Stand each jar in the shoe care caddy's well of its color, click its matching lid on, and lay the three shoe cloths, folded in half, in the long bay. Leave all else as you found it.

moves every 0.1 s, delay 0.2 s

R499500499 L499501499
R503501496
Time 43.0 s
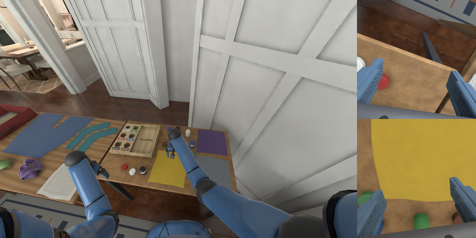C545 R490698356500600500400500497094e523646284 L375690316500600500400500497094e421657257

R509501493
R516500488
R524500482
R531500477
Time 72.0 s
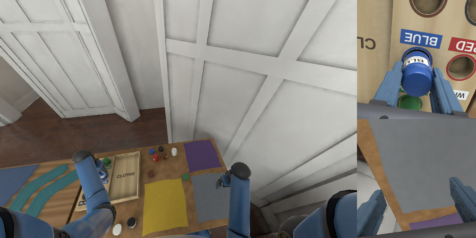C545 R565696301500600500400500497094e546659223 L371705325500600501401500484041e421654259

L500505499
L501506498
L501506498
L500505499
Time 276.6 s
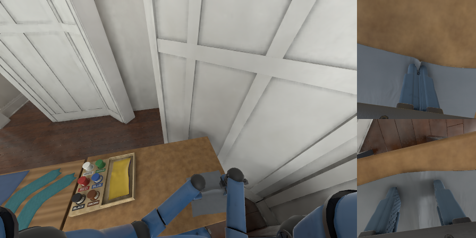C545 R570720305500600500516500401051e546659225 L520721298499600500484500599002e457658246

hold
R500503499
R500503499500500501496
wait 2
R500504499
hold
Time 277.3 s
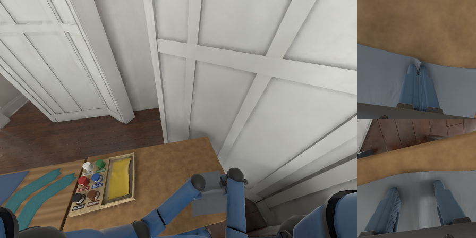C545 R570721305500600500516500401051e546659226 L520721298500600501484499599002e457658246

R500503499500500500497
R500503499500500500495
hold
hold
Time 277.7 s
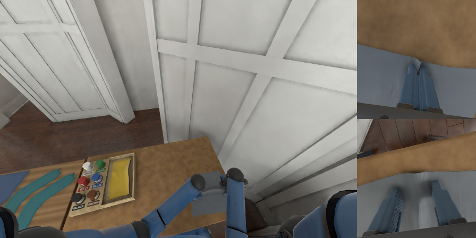C545 R570721305500600500516500401045e546659226 L520721298500600500484499599002e457658246

hold
R500504498500500501496
hold
R501503498500500500497
hold
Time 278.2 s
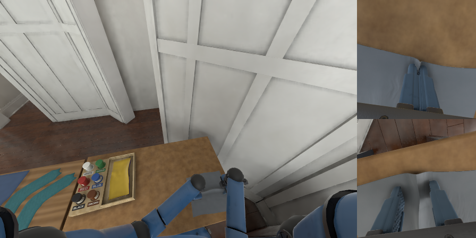C545 R570721305500600500516500401039e546659226 L520721298500600500484499599002e457658246

R500503499500500500497
hold
R500504499
hold
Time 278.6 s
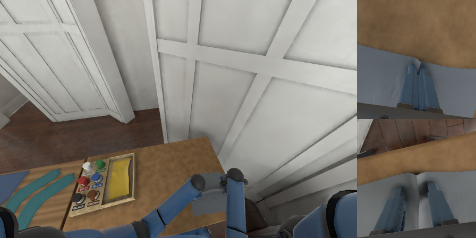C545 R570721305501600500516500401034e546659226 L520721298500600500484500599002e457658246

R500503499500500501496
hold
L500504498
R500504499
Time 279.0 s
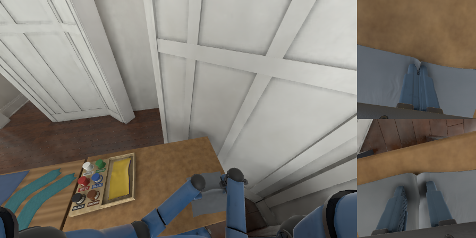C545 R570721305500600500516500401031e546659226 L520721298500600500484499599002e457658246

R500504499500500500496
hold
R501503499500500501497
hold
R500504499500500500497
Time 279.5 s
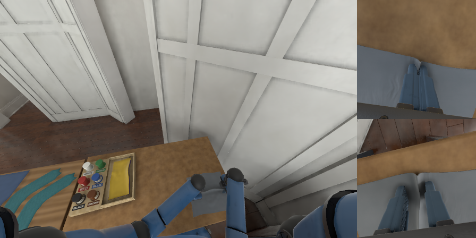C545 R570721305500600500516500401027e546659226 L520721298500600500484499599002e457658246

hold
R500503499
hold
R500503499500500501496
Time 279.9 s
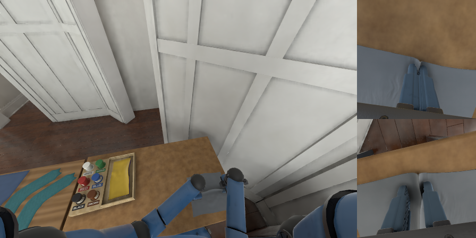C545 R570721305500600500516500401022e546659226 L520721298500600500484499599002e457658246

R500504499
hold
hold
R501503499500500500495
hold
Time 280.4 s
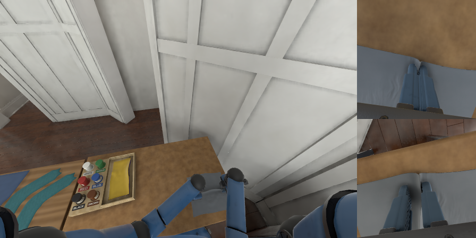C545 R570721305500600500516500401019e546659226 L520721298500600500484500599002e457658246

R500504499
hold
R500504499500500500493
R500503499500500500493
hold
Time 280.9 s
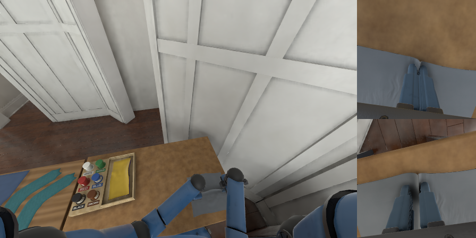C545 R570721305500600500516500401014e546659226 L520721298500600500484500599002e457658246

R500504500501500501495
hold
hold
hold
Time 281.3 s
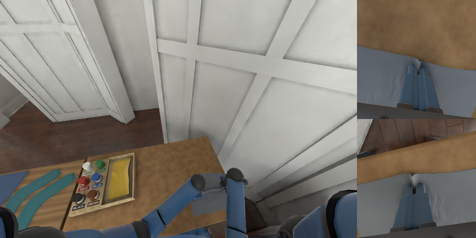C545 R570721305501600500516500401003e546659226 L520721298499600500484499599002e457658246

R501503500
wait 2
R500499500500501500500 L500501498499501499500
R500494500 L500496498499503499500
R501489499500501500500 L500489499500502500500
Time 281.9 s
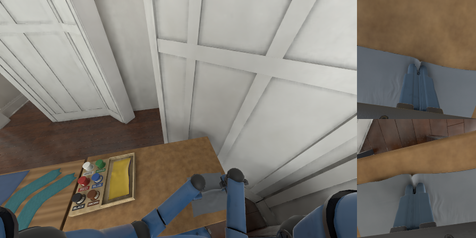C545 R570721305500600500515500401002e546659226 L520721298500600500484500599002e457658246

R501484498 L500484499
R500479498 L500479498
R500475499 L499475498
R500472499501500501500 L500472499501500500500
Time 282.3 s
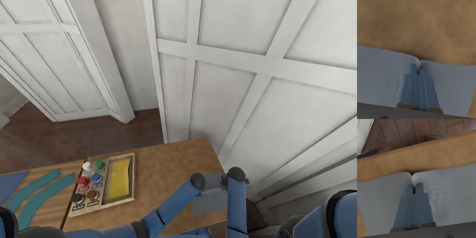C545 R570716304500600500514500401002e546659225 L520716297500600500486500599002e457658245

R500469499502500501500 L500470500502500501500
R500468501503500500500 L499468501503500501500
R499469504503500500500 L498468503504500501500
R495473513504498501500 L496473509504498501500
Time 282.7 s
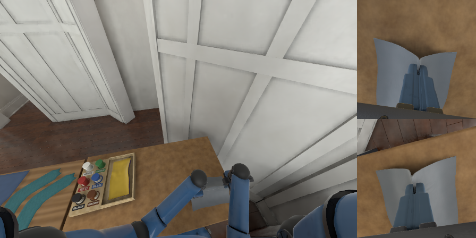C545 R570703305499600502514502401002e546659226 L520704297500600501486499599002e457658246

R491479524504495501500 L493480515504495501500
R488488533504492501500 L490488520504492501500
R486495537504491501500 L490494523504491501500
R486497538503490501500 L490497523503490501500
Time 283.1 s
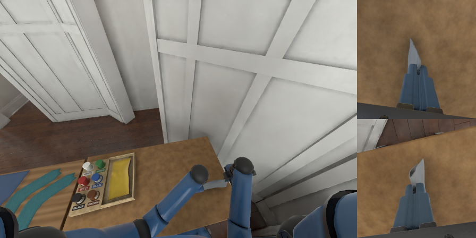C545 R567691311499600508517508402002e548660232 L518691302499600507483493598002e459657248

R485497538502490501500 L490498522502490501500
R485497538501490501500 L490498522501490501500
R485498538501490500500 L490498522501490500500
R484498538501490500500 L491498522500491500500
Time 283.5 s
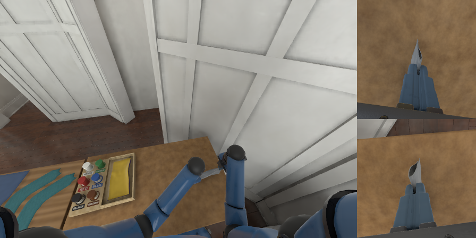C545 R561689328496599511531512406002e551660245 L514689312497599511469489594002e460656251

R484497538501490500500 L491498522500491500500
R484497538501491500500 L491498523500490500500
R484496537501491500500 L492497523501490500500
R483495537501490500500 L492496522501490500500
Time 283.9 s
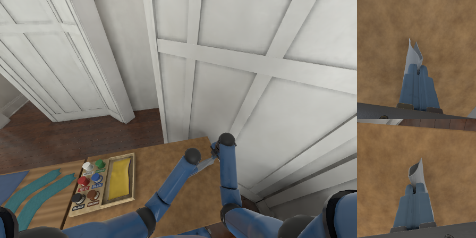C545 R554687346494599511545512412002e551656261 L510688322495599510455489589002e462655257

R483495536500490500500 L492496522500490500500
R483495536500491500500 L493496523500490500500
R484495535501491500500 L493495523500491501500
R485495532501491500500 L494495521500492501500
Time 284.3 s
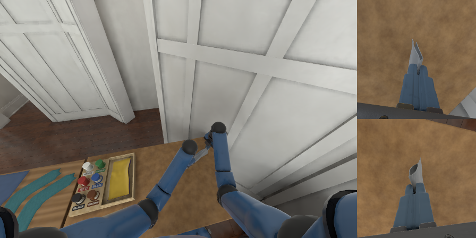C545 R547686363493599509558512419002e550650278 L506686333494599509442489581002e464652264

R486495528501492500500 L495496518501492500500
R488495522501494500500 L495497514501493500500
R490496518501495500500 L496497512500495500500
R493498513501496500500 L497498509500496500500
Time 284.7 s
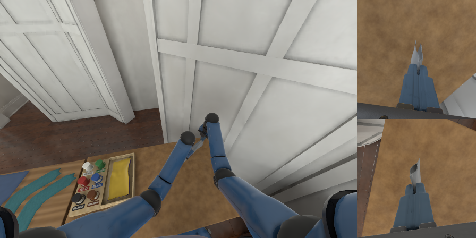C545 R540683378492599508568512427002e548642291 L504684343492599508432488573002e466648271

R495498509500497500500 L498499506500497500500
R497499504
hold
L500500498
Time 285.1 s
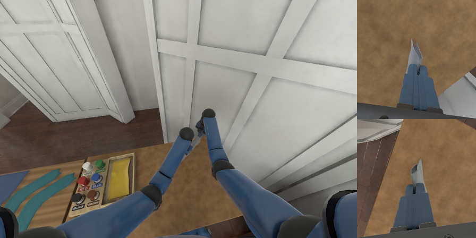C545 R537682385491599508572512432002e546636298 L502683348491599508428489568002e467646275

hold
hold
hold
hold
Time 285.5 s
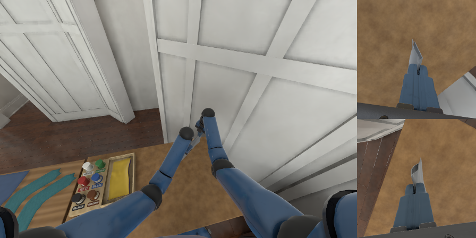C545 R537682385491599508572512432002e546636298 L502683348491599508428488568002e467646275

hold
hold
R500499498501499500500
hold
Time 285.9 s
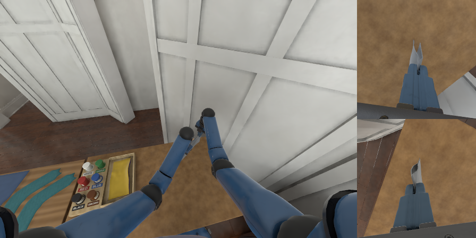C545 R537682385491599508572512432002e546636298 L502683348491599508428489568002e467646275

hold
hold
hold
hold
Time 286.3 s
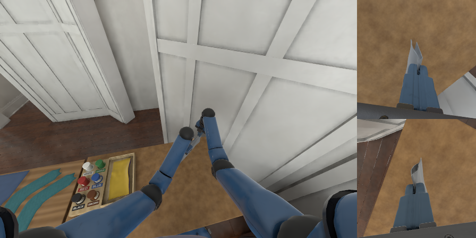C545 R537682385491599509573513433002e546636298 L502683348491599508428489568002e467646275

hold
R500500498500500500500
hold
hold
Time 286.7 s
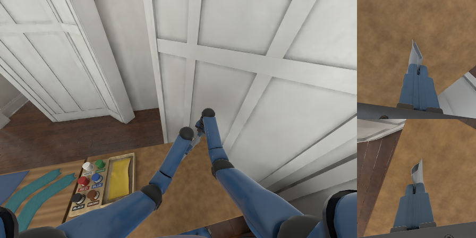C545 R537682385491599509573512433002e546636298 L502683348491599508428489568002e467646275

hold
hold
hold
hold
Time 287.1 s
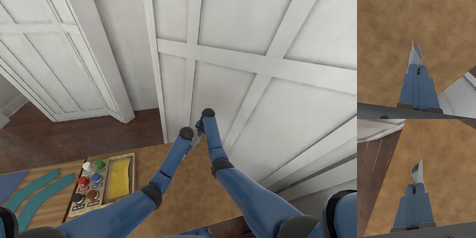C545 R537682385491599508573512432002e546636298 L502683348491599508428489568002e467646275

hold
B500500501
B500500507
B500500516
